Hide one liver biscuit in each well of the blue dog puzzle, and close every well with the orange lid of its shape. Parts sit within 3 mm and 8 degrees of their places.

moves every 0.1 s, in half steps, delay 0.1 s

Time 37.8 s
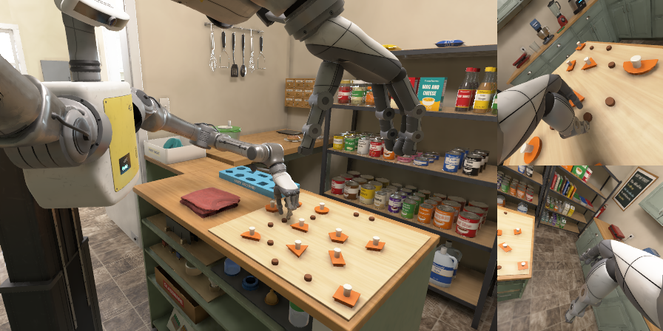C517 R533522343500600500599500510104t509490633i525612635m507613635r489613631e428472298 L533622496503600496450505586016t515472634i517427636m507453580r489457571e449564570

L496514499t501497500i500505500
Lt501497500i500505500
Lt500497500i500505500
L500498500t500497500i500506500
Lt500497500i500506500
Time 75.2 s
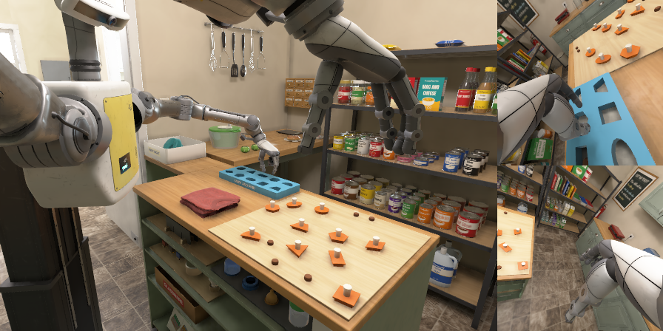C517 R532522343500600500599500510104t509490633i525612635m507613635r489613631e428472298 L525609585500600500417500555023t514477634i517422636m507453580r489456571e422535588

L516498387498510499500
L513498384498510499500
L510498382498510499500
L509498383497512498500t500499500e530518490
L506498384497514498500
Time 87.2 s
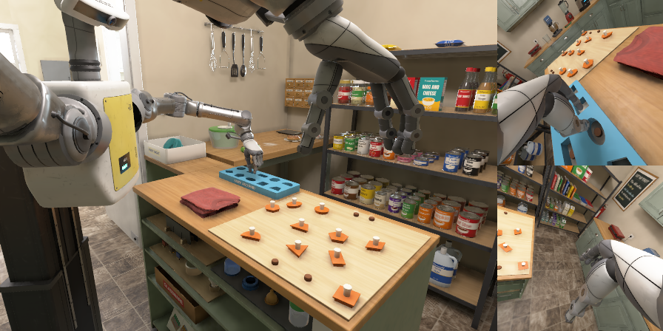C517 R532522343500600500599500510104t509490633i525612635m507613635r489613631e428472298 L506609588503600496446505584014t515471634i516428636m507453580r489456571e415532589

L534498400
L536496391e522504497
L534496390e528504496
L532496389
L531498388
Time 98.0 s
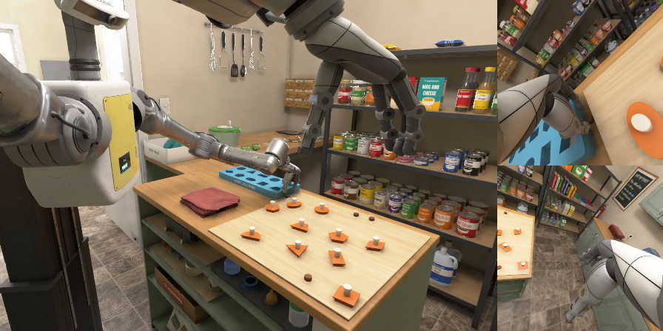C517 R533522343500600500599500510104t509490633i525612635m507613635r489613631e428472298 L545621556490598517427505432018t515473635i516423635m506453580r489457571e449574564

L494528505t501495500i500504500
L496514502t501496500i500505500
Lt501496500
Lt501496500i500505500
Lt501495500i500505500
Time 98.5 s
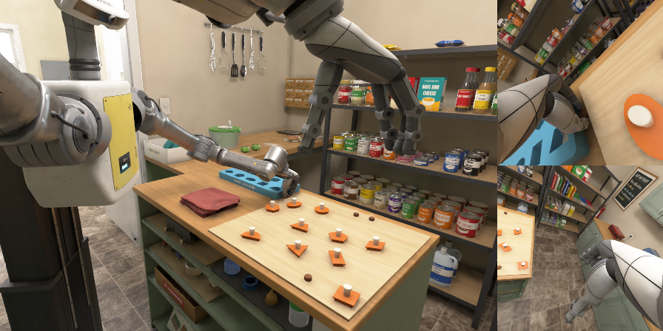C517 R532522343500600500599500510104t509490633i525612635m507613635r489613631e428472298 L545627557491598518427505432008t516466635i516429635m506454580r489457571e447576563

Lt501495500i500505500
Lt501494500i500503500
Lt500496499i500504499m500499499r500500499
L499498502t500496498m500500498r500499498
L500480500m500500497r500500497
L503456500m500500497r500500497
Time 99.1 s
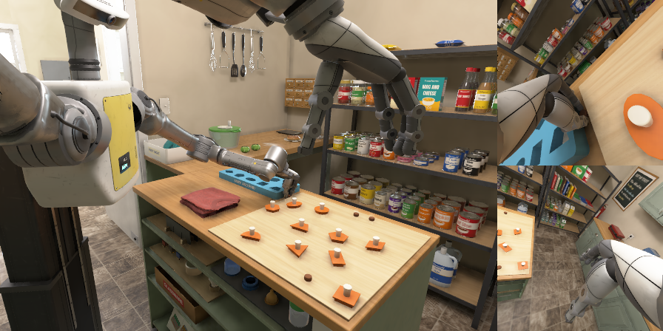C517 R532522343500600500599500510104t509490633i525612635m507613635r489613631e428472298 L545627557491598518427505432005t516463635i516432636m506453579r489456570e447576563

L502430507t500496499m500500497r500500497e512468514
L503416522e510456523
L505424556497500498500
L503444588495500496500
L488468604494500495500
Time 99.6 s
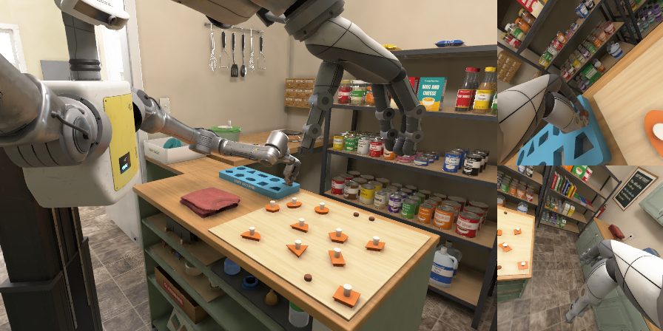C517 R532522343500600500599500510104t509490633i525612635m507613635r489613631e428472298 L546611562492598517427506432005t516463634i516432636m507453576r489456566e448568568

L474486603492500491500
L459500590490500490500e432478539
L451506571489500489500
L449514554490500490500
L454524540492500491500
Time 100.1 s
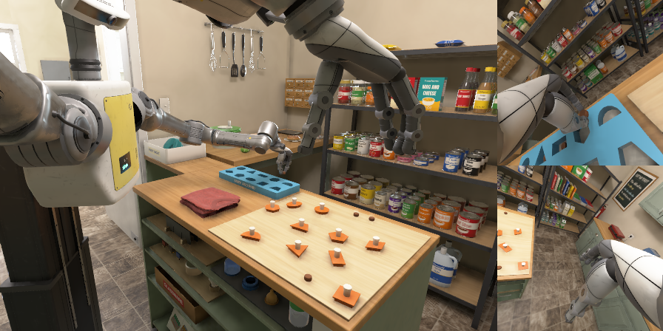C517 R532522343500600500599500510104t509490633i525612635m507613635r489613631e428472298 L540608586498600509427505432005t516463634i516432636m507453575r489456566e434561578

L467528527493500492500
L477530517496500495500
L486526509
L493520502498500499500
L496510499
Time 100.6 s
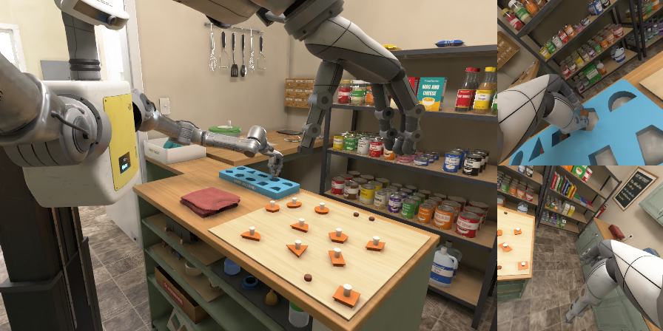C517 R532522343500600500599500510104t509490633i525612635m507613635r489613631e428472298 L533615593503600504427505431005t516463634i516432636m507453575r489456566e423563581

L497502498
hold
hold
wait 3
L500498497
hold
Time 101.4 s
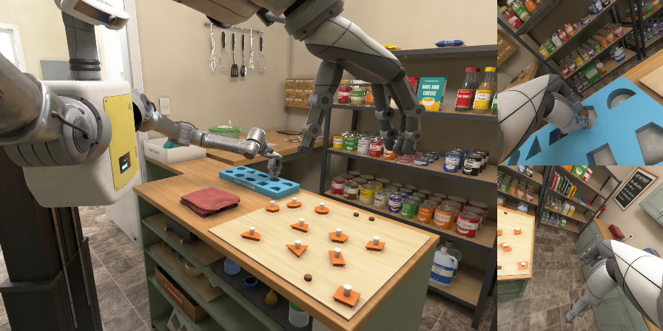C517 R533522343500600500599500510104t509490633i525612635m507613635r489613631e428472298 L532616592503600503427505431005t516463634i516432636m507453575r489456566e422563581

hold
hold
L496508499
L494518501
L494522501501500498500
L497518500
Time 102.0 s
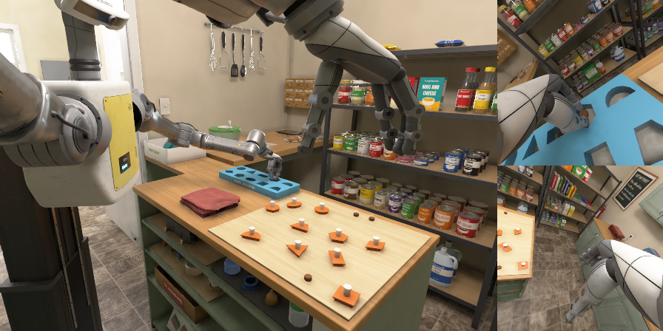C517 R532522343500600500599500510104t509490633i525612635m507613635r489613631e428472298 L532619592504600503427505431005t516463634i516432636m507453575r489456566e422564580

L498512499t500496499i501504499m500500499
Lt500496499
Lt499496499
Lt499497499
Lt499497499i500503499
L497496500t500499500i500501500
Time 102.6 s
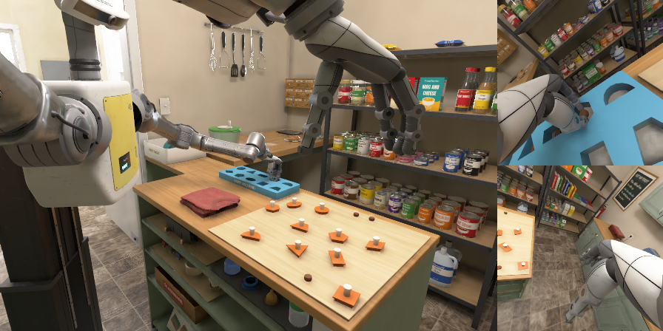C517 R532522343500600500599500510104t509490633i525612635m507613635r489613631e428472298 L532621592504600504427506431005t516463634i517432636m507453575r489456566e422566579

Lt500501500i500499500
L498494499
Lt500501500i500499500
L498494499t500502500i500499500
Lt500503500i500497500
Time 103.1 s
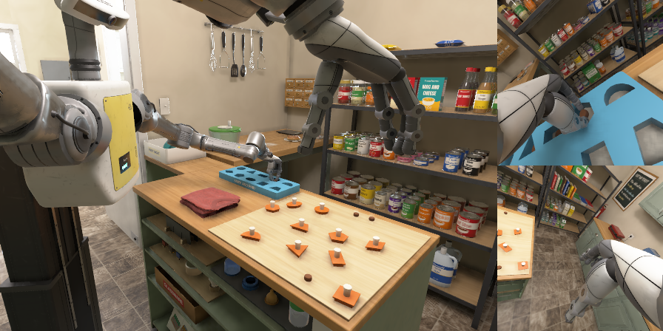C517 R532522343500600500599500510104t509490633i525612635m507613635r489613631e428472298 L532621593504600504427506431006t516464634i517431636m507453575r489456566e422566579

L498494499t500503500
L498490499i500499500
L498476499t500503500i500501500
L497464498
L497454498t499502500m500500502r500500501
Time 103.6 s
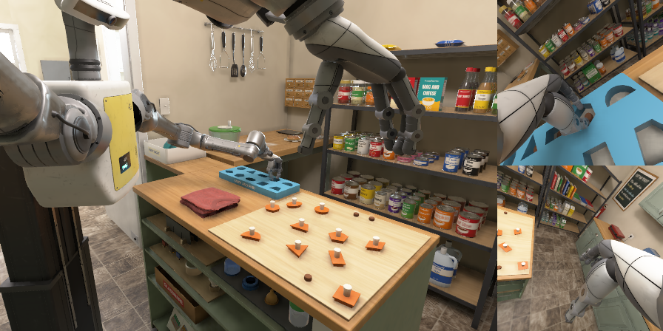C517 R533522343500600500599500510104t509490633i525612635m507613635r489613631e428472298 L532619593504600504427506431010t516467634i517429636m507453575r489456566e422565580

L497452500i499501500r500500503e504470511
L497462500m500501503r500500504
L498476499m500500502
L498488499m500500502r500500502
Lm500500502
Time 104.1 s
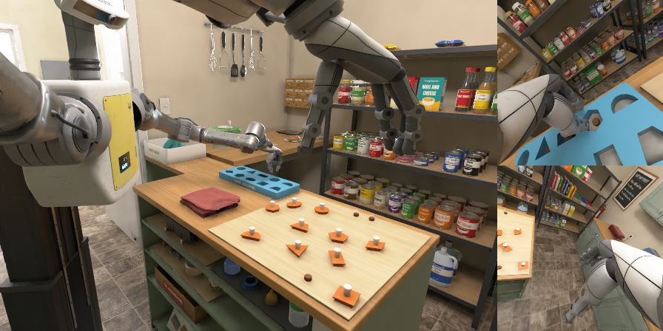C517 R532522343500600500599500510104t509490633i525612635m507613635r489613631e428471298 L532609592504600504428506431011t515469634i516430636m507454577r489456570e422559582

Lm500499502
Lm500499502
L500498497t500501500i500499500
L506498479500502500500t499504500i500496500
L513498457500504500500t499507500i500493500
L522498431500506500500
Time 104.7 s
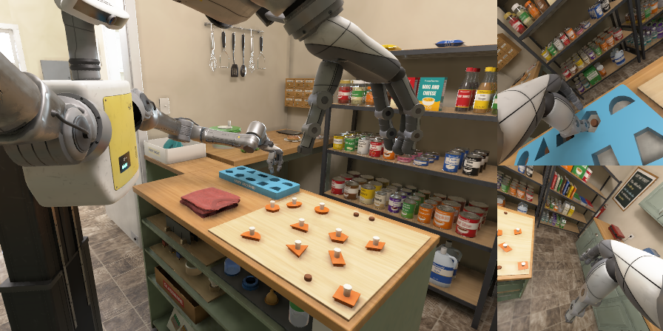C517 R532522343500600500599500510104t509490633i525612635m507613635r489613631e428471298 L533609590504600504427506432015t515471634i517428636m507453580r489456571e422559582

L527496412500506500500
L531496398500508500500
L531498390500510500500e551526473
L529498386500514500500e553524470
L528498385500516500500e552524469
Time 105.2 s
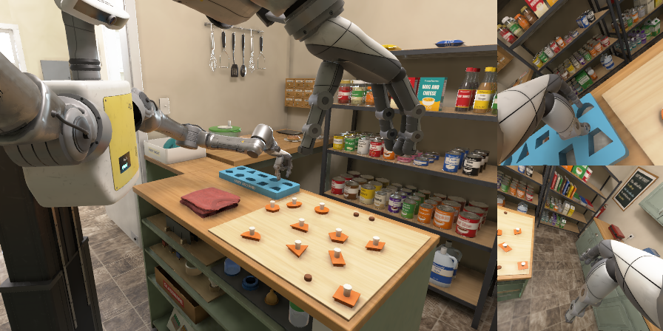C517 R533522343500600500599500510104t509490633i525612635m507613635r489613631e428471298 L541609565505600504422506437022t514476634i517423636m507453580r489456571e432566577

L525498385499518502500
L522498386499522502500
L519498386500524500500
L518500385498526499500
L516500384498530499500e544512466
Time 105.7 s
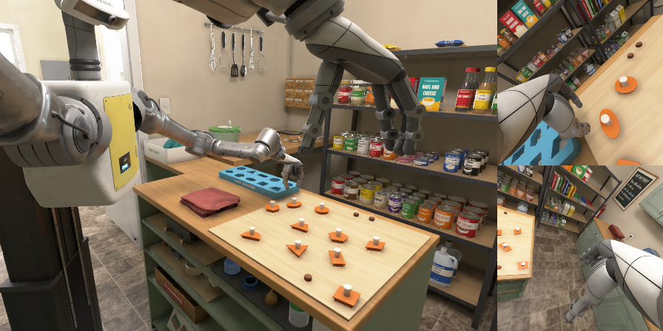C517 R533522343500600500599500510104t509490633i525612635m507613635r489613631e428472298 L547609535505600503412506453022t514476634i517423636m507453580r489456571e444572568

L512498383499534502500
L509496383500534500500
L506498386498536499500
L505498385497536500500
L502498386497536500500e544504463
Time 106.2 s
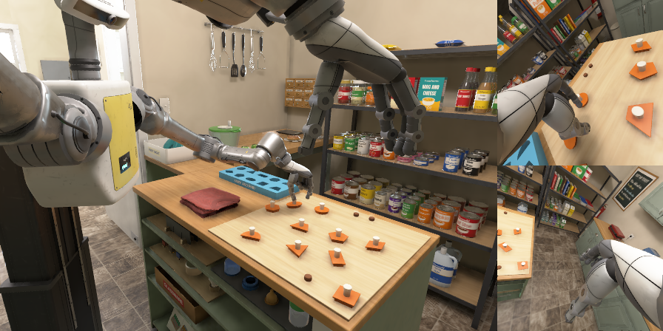C517 R533522343500600500599500510104t509490633i525612635m507613635r489613631e428472298 L549609504505600502402505482022t514476634i517423636m507453580r489456571e455575558

L499498383498536499500e542502462
L498498385498538499500e542502459
L495498385497536500500e541502453
L491500387499534502500
L489498386498530499500
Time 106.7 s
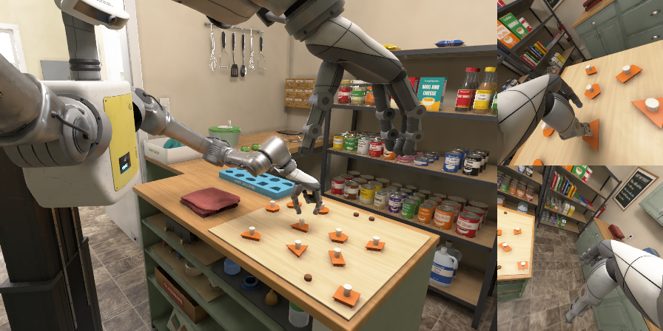C517 R533522343500600500599500510104t509490633i525612635m507613635r489613631e428472298 L549609473505600500401505514022t514476634i517423636m507453580r489456571e466576547

L486498386498528499500
L484498387498526499500
L482498388500524500500e539500436
L480498391499520502500e537498435
L479496399497518500500e531500436
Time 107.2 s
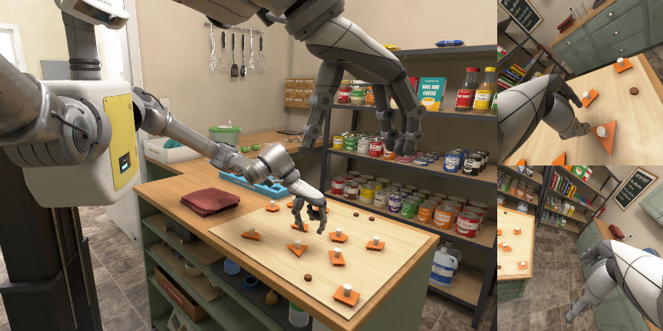C517 R533522343500600500599500510104t509490633i525612635m507613635r489613631e428472298 L545609443505600499407505537022t514476634i517423636m507453580r489456571e476578531

L478498407498516499500e525504438
L479498416498512499500e521504440
L482502428498510499500
L483504439498508499500
L484510452500506500500
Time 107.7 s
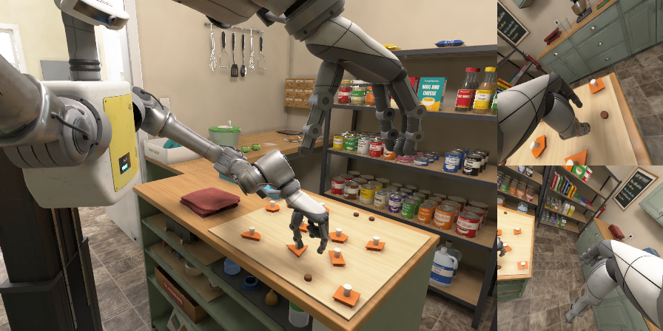C517 R533522343500600500599500510104t509490633i525612635m507613635r489613631e428472298 L541609421505600498413505548022t514476634i517423636m507453580r489456571e482578516

L487512465500504500500
L493514480
L495516494498502499500
L496510502
L498504503
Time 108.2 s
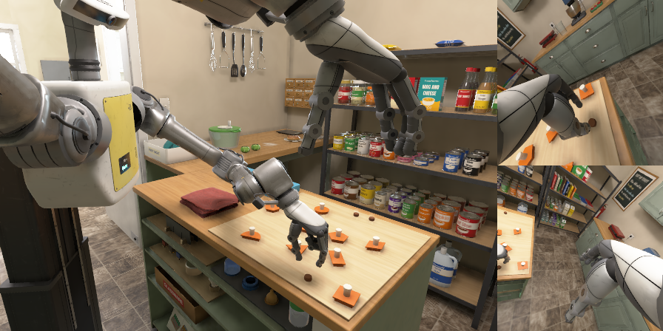C517 R533522343500600500599500510104t509490633i525612635m507613635r489613631e428472298 L538613414505600498414505551022t514476634i517423636m507453580r489456571e482580509

hold
hold
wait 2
L496498505
hold
hold
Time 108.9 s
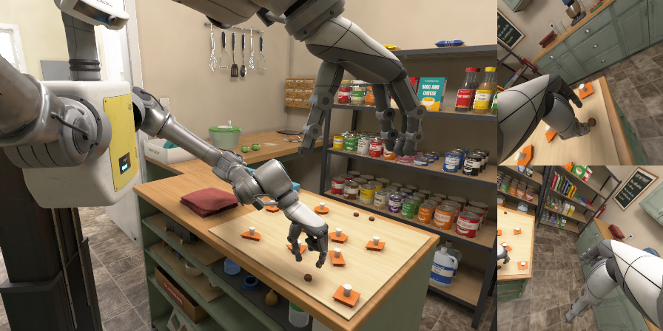C517 R533522343500600500599500510104t509490633i525612635m507613635r489613631e428472298 L538613414505600497414505551022t514476634i517423636m507453580r489456571e481581510

hold
L501520506t501497500i500504500
L502542507499500502500t501494500i500507500
L502550507t501494500
L500542503t501495500i500507499
